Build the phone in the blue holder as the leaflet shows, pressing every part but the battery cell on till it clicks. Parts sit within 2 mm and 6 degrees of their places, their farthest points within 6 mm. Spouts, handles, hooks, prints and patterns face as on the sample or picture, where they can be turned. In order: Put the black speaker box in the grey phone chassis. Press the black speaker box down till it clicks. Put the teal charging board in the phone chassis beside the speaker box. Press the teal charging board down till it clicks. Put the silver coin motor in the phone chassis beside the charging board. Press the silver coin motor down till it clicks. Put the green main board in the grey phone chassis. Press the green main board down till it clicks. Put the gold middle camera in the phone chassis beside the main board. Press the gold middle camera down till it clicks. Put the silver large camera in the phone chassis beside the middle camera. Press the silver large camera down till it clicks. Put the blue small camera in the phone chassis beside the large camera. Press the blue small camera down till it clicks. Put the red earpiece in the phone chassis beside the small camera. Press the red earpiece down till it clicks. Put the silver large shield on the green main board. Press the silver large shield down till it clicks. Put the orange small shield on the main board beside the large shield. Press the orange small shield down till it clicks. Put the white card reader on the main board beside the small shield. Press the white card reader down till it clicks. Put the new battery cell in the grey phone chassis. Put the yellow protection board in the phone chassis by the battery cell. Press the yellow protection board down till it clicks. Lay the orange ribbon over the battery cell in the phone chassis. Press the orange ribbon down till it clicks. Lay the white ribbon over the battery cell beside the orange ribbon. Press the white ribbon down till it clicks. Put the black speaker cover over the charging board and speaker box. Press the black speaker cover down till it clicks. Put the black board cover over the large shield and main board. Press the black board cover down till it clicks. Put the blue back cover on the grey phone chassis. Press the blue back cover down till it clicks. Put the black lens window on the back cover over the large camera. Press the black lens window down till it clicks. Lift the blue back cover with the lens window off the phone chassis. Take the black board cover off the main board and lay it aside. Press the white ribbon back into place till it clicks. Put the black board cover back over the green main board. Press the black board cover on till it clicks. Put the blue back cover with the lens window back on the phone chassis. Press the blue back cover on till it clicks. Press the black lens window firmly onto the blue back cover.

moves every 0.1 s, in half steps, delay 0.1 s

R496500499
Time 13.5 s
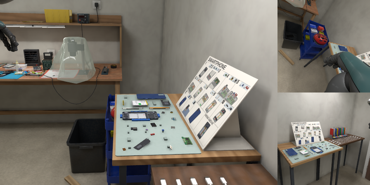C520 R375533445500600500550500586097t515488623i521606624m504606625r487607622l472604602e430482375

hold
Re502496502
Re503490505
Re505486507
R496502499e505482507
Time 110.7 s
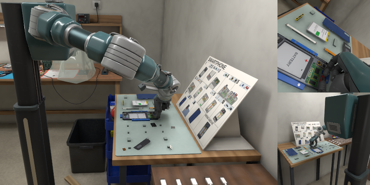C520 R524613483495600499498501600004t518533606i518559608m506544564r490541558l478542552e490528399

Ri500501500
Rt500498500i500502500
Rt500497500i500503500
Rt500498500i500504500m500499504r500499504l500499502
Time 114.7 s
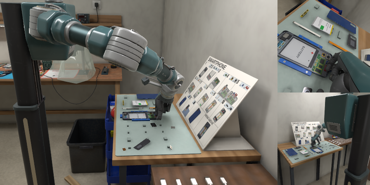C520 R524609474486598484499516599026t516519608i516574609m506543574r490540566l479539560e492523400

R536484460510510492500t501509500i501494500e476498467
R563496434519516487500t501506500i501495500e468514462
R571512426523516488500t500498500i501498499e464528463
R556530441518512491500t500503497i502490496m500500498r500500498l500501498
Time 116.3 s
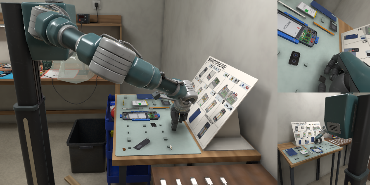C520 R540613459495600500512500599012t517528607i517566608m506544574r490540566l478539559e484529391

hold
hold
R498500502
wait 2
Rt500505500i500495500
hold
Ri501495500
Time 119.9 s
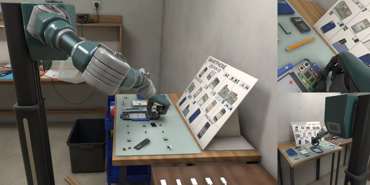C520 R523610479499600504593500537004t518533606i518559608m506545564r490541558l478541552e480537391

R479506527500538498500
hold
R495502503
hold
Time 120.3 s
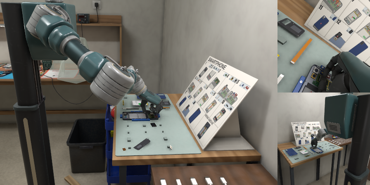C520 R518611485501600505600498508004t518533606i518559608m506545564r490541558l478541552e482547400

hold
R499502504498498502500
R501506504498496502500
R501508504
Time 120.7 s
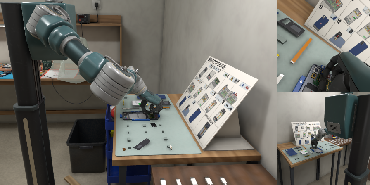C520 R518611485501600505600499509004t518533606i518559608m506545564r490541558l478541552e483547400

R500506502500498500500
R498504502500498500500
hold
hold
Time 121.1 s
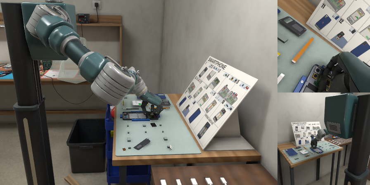C520 R519613486500600504599499511004t518533606i518559608m506545564r490541558l478541552e483547400

Ri500497499r500501500
Rt500501500i500499500
Rt500499500i500501500r500499500
Rt500498500r500499500
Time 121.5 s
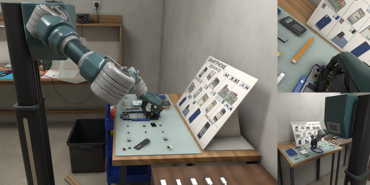C520 R519613486500600504599499511004t518533606i518559608m506545564r490542558l478541552e483547400

Rt500497500i500503500
Rt500498500
hold
Ri499502501
Ri499502501
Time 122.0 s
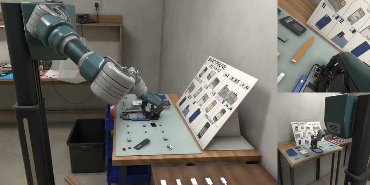C520 R519613486500600504599499511008t518530606i518561607m506545564r490541558l478541552e483547400

hold
Ri500502501
Ri500502501
hold
Ri500502501
R498490502t500495500i499509500m500499502r500500502l500499502
R498474502t499490501i498516499m500499505r500500504l501498503e507482495
R494468501502500502500t498485502i497518500m500499507l501498506
R484476501503500507500t497485507i498514507m500500506r500500502
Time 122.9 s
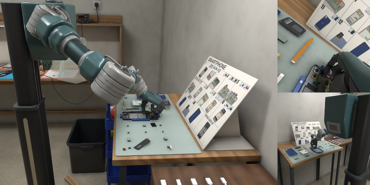C520 R519611485500600504599499511017t518526607i517570608m506544566r490541560l478540554e483546400

R474488499506500513500i499507508m500500505r500500502
R466496498507500518500i500502505r500500502l500500502
R464498497509500518500t499498502r500500502
R469500500507500516500t500499501r500500502
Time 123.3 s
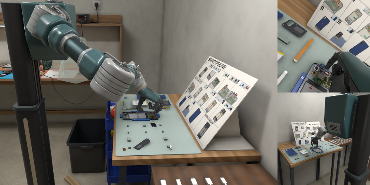C520 R514608485492599508599507511038t515511613i515584615m506543573r490541563l479539558e483543397

R482500501504502509500r500500502
R491500502501500504500
R496498501r500499501
hold
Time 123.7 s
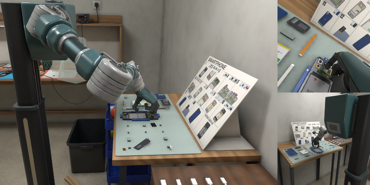C520 R510608485485598511598514511039t515510614i515583615m506543574r490541565l479539559e481543395

hold
R498504502500502500500
R500512502
R500518502
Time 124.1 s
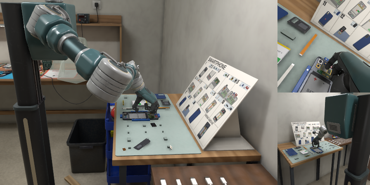C520 R510608485485598511598514511039t515510614i515583615m506543574r490540566l479539559e481543395

R498520502
R498524502499500504500
R496528501499500508500
R494526501
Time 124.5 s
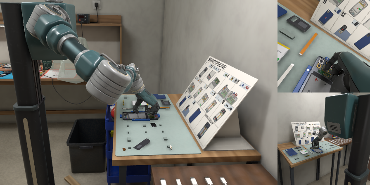C520 R511610485485598512599513510038t515510614i515582613m506543574r490540566l479539559e481545396

Ri499504504
Ri499505505
Ri499507506
Ri499508506
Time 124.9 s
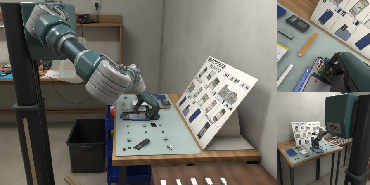C520 R511611485485598512599514510037t515510614i515579612m506543574r490540566l479539559e481545396

R488510500t501506493i500497497e502494498
R488486500t502512492i502491495e507484495
R487474492499494506500t502512494
R490470478500482500500t501509497i501492497
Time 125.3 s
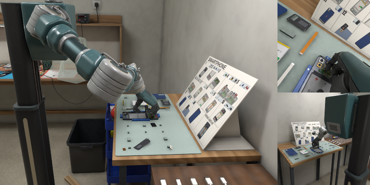C520 R510609485483598512598516510026t516518608i516574609m506543574r490540566l479539559e481544396

R481486448498460498500t501509499i500494499
R475496416497436495500
R471498401499424492500t501505500i501495500e420424406
R471500405501426492500t500496499i501497499e425420421
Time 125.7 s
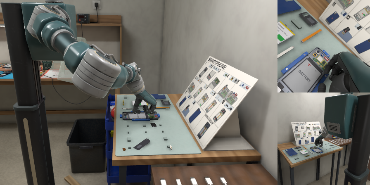C520 R507607472482598504590514541012t517528606i517566607m506543574r490540566l479539559e475536385

R471500413501432494500t500494500i500500501e434430441
R475500424501438494500t500501500i500499500e441446457
R478498431503444494500t500503501i500499501
R479498435503448494500t500504500
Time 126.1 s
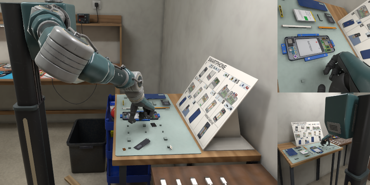C520 R501607455486599498563510577013t517526606i518564608m506543574r490540566l479539559e461522372

R480500433503448494500t500503498i500496498
R479500435503448496500t501512495i502488494m500500498r500501498l500500498
R477500435503446496500t500502499i500498499m499500500r500501500l501500500
R478500433505444497500t500498502i499504502m500500501r500500501l500500501
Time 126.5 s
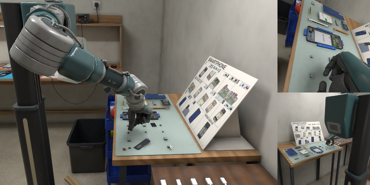C520 R498607441490599496532507594000t518535604i519557604m506543573r490540565l478539558e451517367

R474502422507436497500
R470504409507426497500
R471512415507432495500
R477526437507448497500
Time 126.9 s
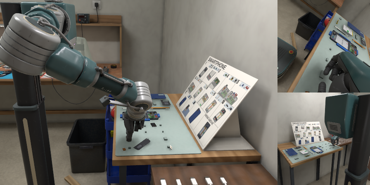C520 R493607424494600497487502599009t518530606i518563608m506543574r490540566l478539560e445516365

R486528465504468501500
R494516487
hold
hold
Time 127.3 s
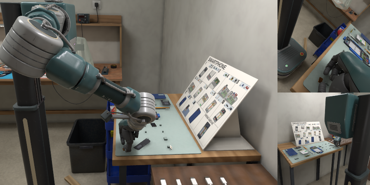C520 R491611417494600499469499595009t518530607i518563608m507543574r490540566l478539560e446517365

R498506502498500500500
R498514500
R498516502
R498512502
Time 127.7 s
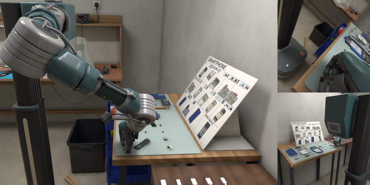C520 R491613417494600498469500595009t517530607i518563608m507543574r490540566l478539560e447518365

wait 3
R500500502
hold
R498500502
hold
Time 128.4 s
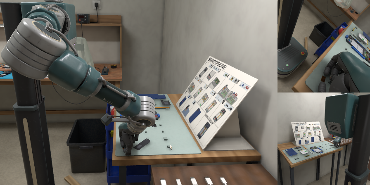C520 R491614417495600498469500595009t518530606i518563608m507543574r490540566l478539560e447518366

hold
Rt500505500i501495500
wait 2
Ri500498500
Rt500502500
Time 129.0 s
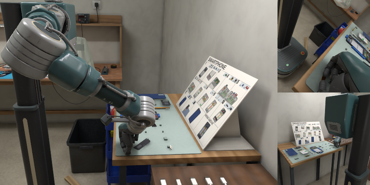C520 R491614417495600498469500595002t518534606i519559608m507543574r490540566l478539560e447518366

Rt500499500
Rt500500499i500498499m500500499r500500499l501500499
Rt500501498i500496498m500500497r500500497l501500497
R500498502t501503498i501495498
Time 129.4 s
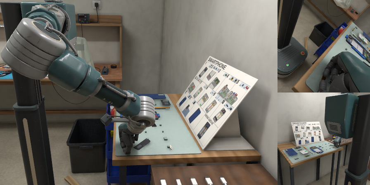C520 R491614417494600498469500595002t518534606i518558607m507543574r490540566l479539559e447518366

R498490502m500500497r500500497l501500497
R502480511498494498500t500503499m500500497r500500497l501500497
R507472526498486498500m500500497r500500497
R520476555500470500500m500500497r500500497l500500498e552502518
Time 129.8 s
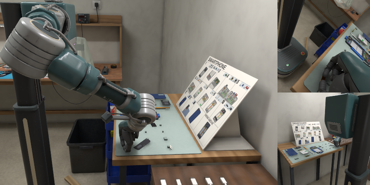C520 R491612418495600498466501594002t518534606i519557608m507543570r490540562l479539555e447518365

R533486585500452502500e594514540
R543496608500440502500m500500497r500501498l500501499e625522564
R545500618500434502500e631528583
R545500618500432500500e628524599
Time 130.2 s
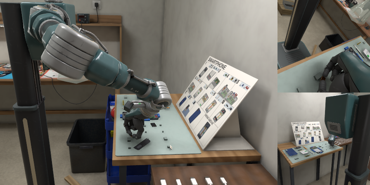C520 R498610435495600496437500578002t518534606i519557608m507543566r490540559l479540554e463520373

R546498616500432498500m500501499r499501499l500501499e616520609
R544500616500432498500e607518623
R543500618500434500500e595522635
R543500618500434500500r500501499e583518645
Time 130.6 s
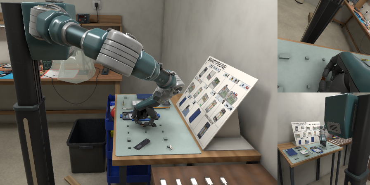C520 R508610458498600495408500539003t518534606i519557608m507544565r490541558l478541553e488525395

R544500614500436500500e566516648
R537504596498444500500e546512635
R526508570498460498500
R513508539500476498500
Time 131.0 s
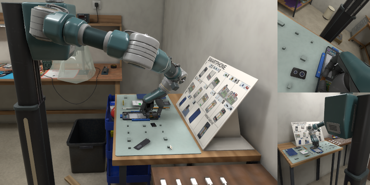C520 R517611479499600493400499499003t518534606i519557608m507544565r490542558l478541552e502528424

R503504515
hold
hold
hold
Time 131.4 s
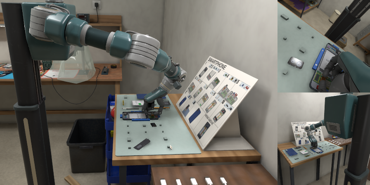C520 R518611482500600494400500492003t518534606i519557608m507544565r490542558l478541552e503529431

R500502502500496500500
R500506500500492500500
R498506500
R496506501
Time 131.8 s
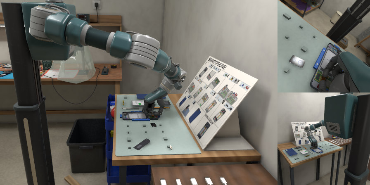C520 R519612482500600494401500489003t518534606i519557608m507544565r490542558l478541552e503529432

hold
hold
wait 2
Rt500502499i500498499
Rt500499500i500499500
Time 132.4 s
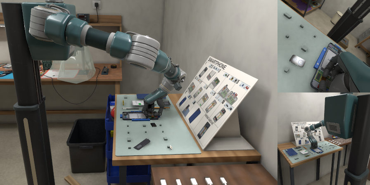C520 R519613482501600494401500488003t518534606i519557608m507544565r490542558l478541552e503530432

Ri500501500
Rt500498500i500502500
Rt500497500i500503500
hold
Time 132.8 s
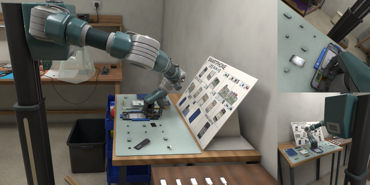C520 R519613482501600494401500488004t518533606i519558608m507544565r490542558l478541552e503530432

hold
Ri500501500
hold
Rt500499501
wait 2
R500482502t500493501i499507500m500499503r500500502l500500502
R500468502t498485500i498512500m500499505l501498503
